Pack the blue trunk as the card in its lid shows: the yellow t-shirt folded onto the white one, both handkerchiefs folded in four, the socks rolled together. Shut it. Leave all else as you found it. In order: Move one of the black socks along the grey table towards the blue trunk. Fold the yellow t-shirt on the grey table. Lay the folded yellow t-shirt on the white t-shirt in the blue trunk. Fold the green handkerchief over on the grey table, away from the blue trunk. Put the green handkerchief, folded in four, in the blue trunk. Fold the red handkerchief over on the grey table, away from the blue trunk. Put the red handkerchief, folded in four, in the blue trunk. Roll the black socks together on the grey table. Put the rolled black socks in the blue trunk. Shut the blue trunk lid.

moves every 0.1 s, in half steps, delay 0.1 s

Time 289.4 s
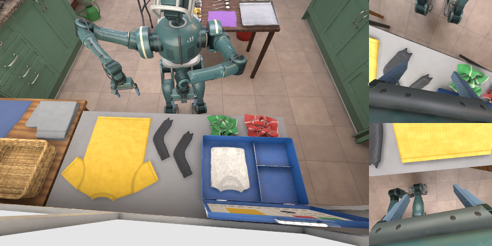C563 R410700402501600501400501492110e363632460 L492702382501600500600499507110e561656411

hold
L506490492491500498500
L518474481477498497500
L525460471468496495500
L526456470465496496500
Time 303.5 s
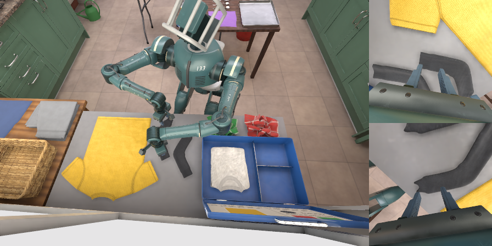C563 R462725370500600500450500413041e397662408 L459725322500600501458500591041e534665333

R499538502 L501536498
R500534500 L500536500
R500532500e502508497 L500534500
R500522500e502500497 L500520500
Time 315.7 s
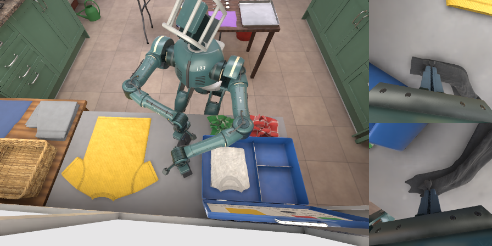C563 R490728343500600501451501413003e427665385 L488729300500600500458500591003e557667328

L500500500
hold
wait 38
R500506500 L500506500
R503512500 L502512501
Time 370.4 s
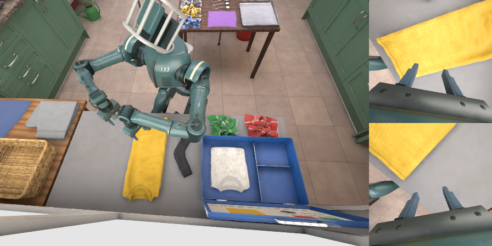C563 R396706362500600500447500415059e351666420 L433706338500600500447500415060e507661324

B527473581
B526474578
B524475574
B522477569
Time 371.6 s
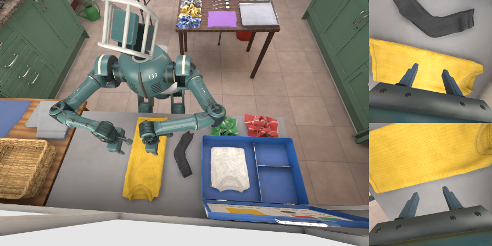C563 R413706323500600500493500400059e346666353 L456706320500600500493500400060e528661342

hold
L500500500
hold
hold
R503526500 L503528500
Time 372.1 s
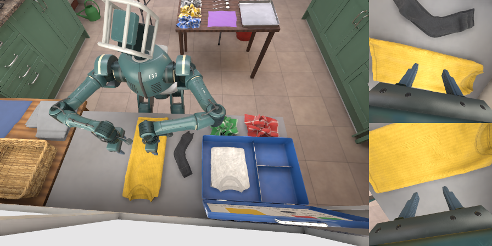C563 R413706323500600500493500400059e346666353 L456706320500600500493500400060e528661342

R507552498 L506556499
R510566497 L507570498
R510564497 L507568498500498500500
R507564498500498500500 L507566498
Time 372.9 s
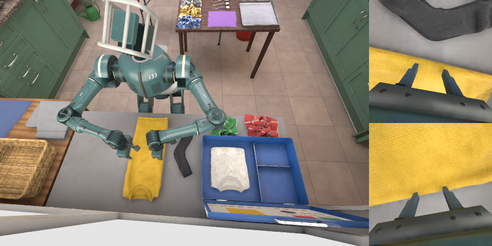C563 R415729322500600501494501400059e347678353 L458730319500600500494500400060e530673343

R500528500 L500530500
R500520500 L500520500
hold
hold
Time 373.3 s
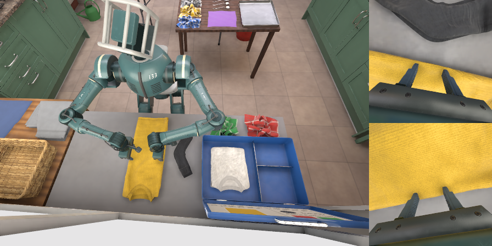C563 R415733322500600501494501400059e347680354 L458734319500600500494500400060e530675343

hold
hold
hold
hold
L502500501
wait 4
R500502500 L500502500
R500506500 L500506500
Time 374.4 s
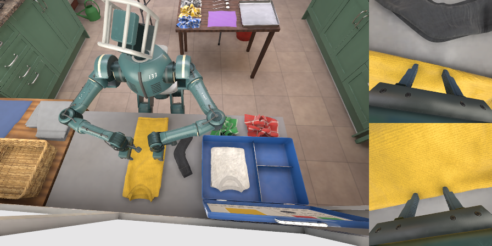C563 R415733322500600500494500400059e347680354 L458734320500600500494500400060e531675343

R500510500 L500508500
R500510500 L500508500
R500510500 L498506499
R499510502 L498506499
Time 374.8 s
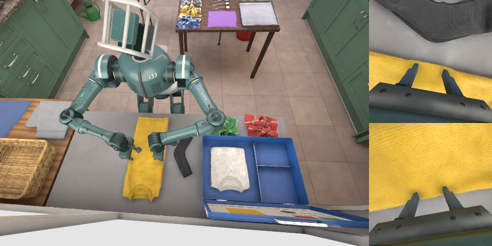C563 R415734322500600500494500400059e347681354 L459735320500600500494500400060e531675343

R499510502
L500506500
hold
L500506500
L500508500
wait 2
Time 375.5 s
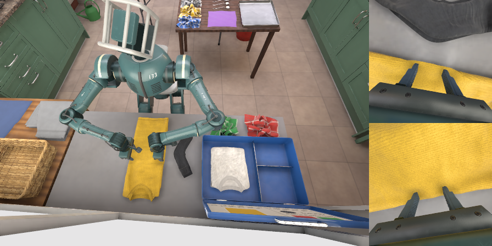C563 R415734322501600500494500400059e347681354 L458736320500600500494500400060e530676343

hold
R499510502
R499510502499500502495 L500508500500500500495
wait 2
R498510499
R498510499500500500494 L501508498500500500494
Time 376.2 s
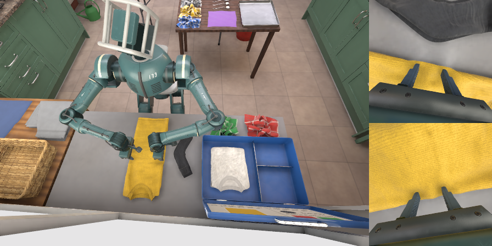C563 R416734322500600499494499400055e347681354 L458736320500600500494500400055e530676343

hold
R498510499502500501495 L501510498501500498495
hold
R500508500500500500495 L502508501500500500495
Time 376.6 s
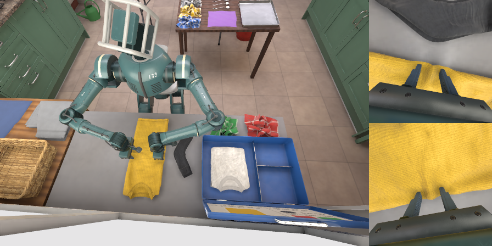C563 R415734322500600500494500400044e347681354 L458736320500600500493500400045e530676343

hold
R498510499500500500495 L503508500500500500495
hold
R499510502502500501494 L501510498501500498494
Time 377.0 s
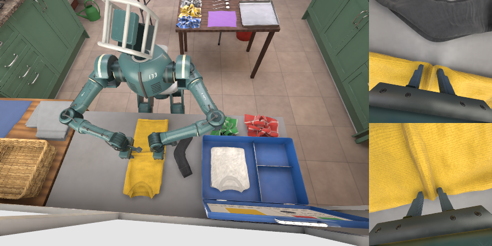C563 R416734322500600500494500400035e347681354 L458736320500600499493499400035e531676343

hold
R500510500500500500495 L502508501501500498495
hold
R497510500500500500494 L503508500500500500495
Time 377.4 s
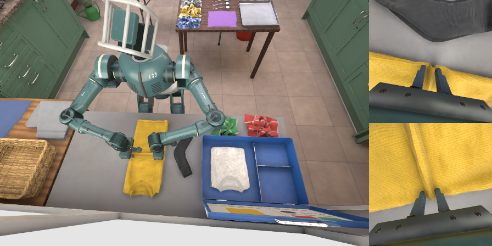C563 R416734322500600500494500400025e347681354 L458736320500600500493500400025e530676343

hold
R497510500502500501495 L501510498500500500494
hold
R500510500502500501495 L502508501501500498495
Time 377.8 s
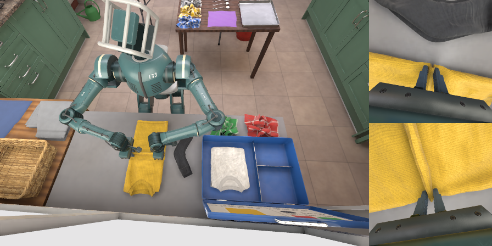C563 R415734322501600500494500400014e347681354 L458736320500600499493499400015e531676343

hold
R499510502500500500497 L502510501501498498497
hold
R499510502 L502508501
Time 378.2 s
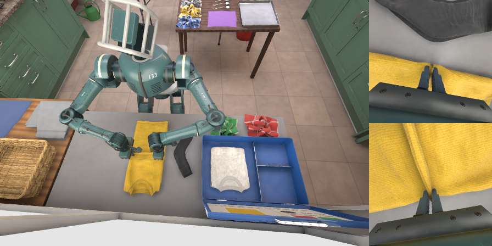C563 R415734322501600499494499400007e347681354 L458736320500600499494499400009e530676343

R499510502502500501500
hold
L502510501
R499512502
hold
R499510502 L502508501
hold
L502510501
hold
hold
L502508501
hold
R499512502
L502510501
R499510502
hold
hold
L502508501
hold
hold
L502510501
hold
R499512502
hold
R499510502 L502508501
hold
L502510501
hold
hold
hold
R499512502 L502508501
hold
R499510502 L502510501
hold
hold
hold
hold
R499512502 L502508501
hold
R499510502
L502510501
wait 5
R499512502
L502508501
R499510502
L502510501
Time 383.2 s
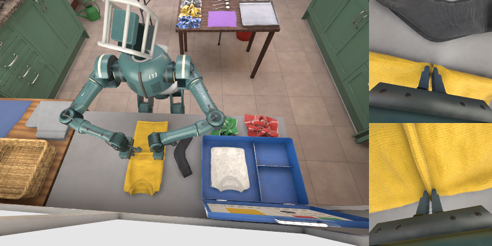C563 R415734322500600499494499400007e347681354 L458736320500600499494499400009e530676343

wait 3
R499512502 L502508501
hold
R499510502 L502510501
hold
hold
L502508501
R499508502 L502506501503502500500
R499506502
R499506502502500501500 L502504501
R499504502
R499500502 L502500501
R499486502502500501500 L502484501
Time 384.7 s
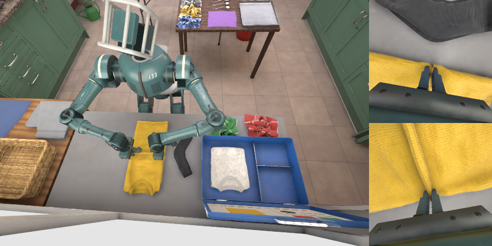C563 R415734322500600500494500400007e347681354 L458736320500600500493500400009e530676343

R499468502 L502468501
R500458500 L500458500
R500456500 L500456500
R500456500 L500456500
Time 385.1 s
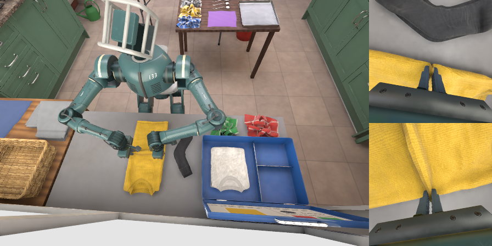C563 R415729322500600500494500400007e347678353 L459730320500600500493500400009e531674343

R500456500 L502456501
R500456500 L500456500
R500456500 L500456500
R500456500 L500458500
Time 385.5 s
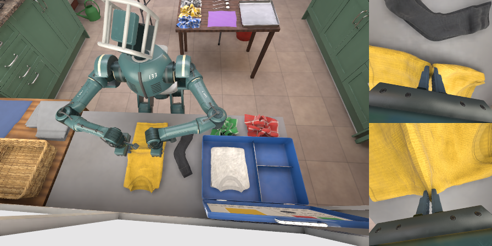C563 R415720322499600500494500400007e347674353 L459721320500600500493500400009e531669343

R500458500 L500456500
R500456500 L500456500
R500456500e503472500 L500456500e500488500
R500456500e500460500 L500458500e497478500
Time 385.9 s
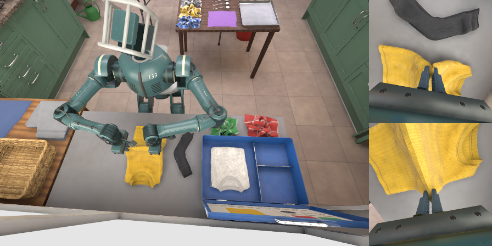C563 R415711322499600500494500400007e348670352 L459712320500600500493500400009e530665342

R500458500e500454503 L502458501e497472500
R500456500e502460501 L500456500e496470502
R500460500e504474501 L500460500e496468502
R500474500e503488500 L501474498
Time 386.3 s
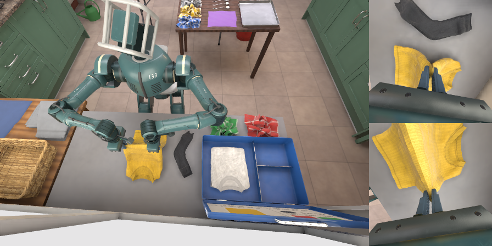C563 R415700322499600500494500400007e348660352 L459702320500600501493501400009e529658343

Re500498500
hold
L500500500
R500500500
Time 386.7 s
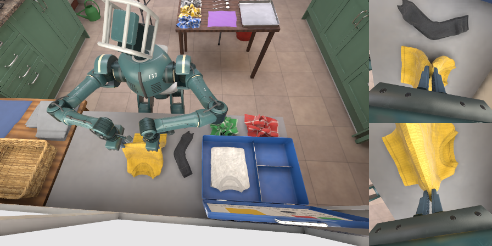C563 R415698322499600500494500400007e348660352 L459699320500600501493501400009e530657343

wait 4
R500494500 L500494500
R500480500e500478500 L500482500e500482500
R500464500e499460502 L500466500e500464500
R500452500e500452500 L500452500e500454500
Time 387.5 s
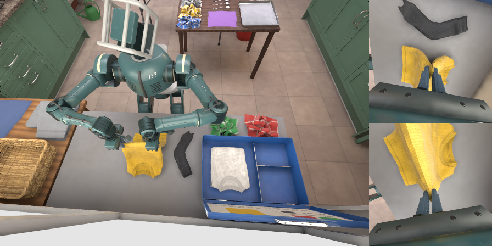C563 R415694322499600500494500400007e349656352 L459695319500600500493501400009e529653343

R500446500e500452500 L500444500e500450500
R501446498e500450500 L500446500e500450500
R500450500e500452500 L500450500e500452500
R500456500e500454500 L502456501e500454500
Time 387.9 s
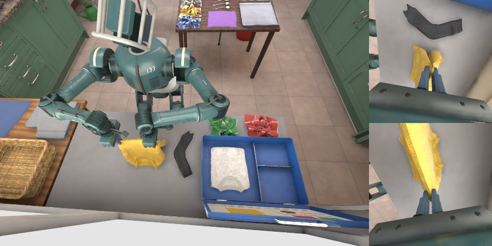C563 R415683322499600500494500400007e349646352 L459684319500600500493500400009e529643343

R500456500e499456502 L500456500e500454500
R500458500e499458502 L500460500e500458500
R500460500e500460500 L500460500e500460500
R498460499e500460500 L500460500e500460500
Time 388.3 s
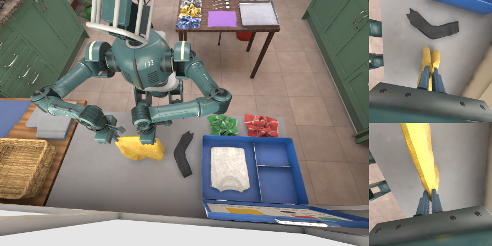C563 R415675322499600500494500400007e349639352 L459676319500600501493501400009e529636343

R500460500e500460500 L500460500e500460500
R500468500e497464500 L500468500e500464500
R500482500e497474500 L500482500e501474498
L500494500
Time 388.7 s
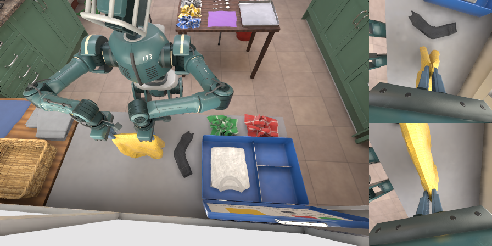C563 R415668322499600500494500400007e349631352 L459669320500600500493500400009e529628343

R500498500 L500498500
R500496500 L500496500
R500492500 L500492500
R500492500 L500492500
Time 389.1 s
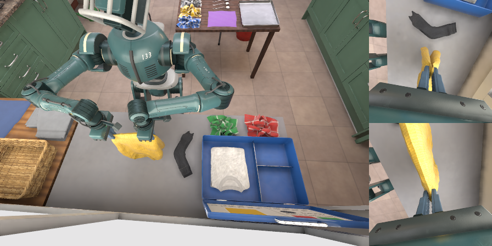C563 R415667322499600500494500400007e349629352 L459668320500600501493501400009e529626343

R500492500e499490502 L500492500e500490500
R500490500e499488502 L500490500e498486499
R500490500e499488502 L500490500e498486499
R500490500e500490500 L500492500e500492500
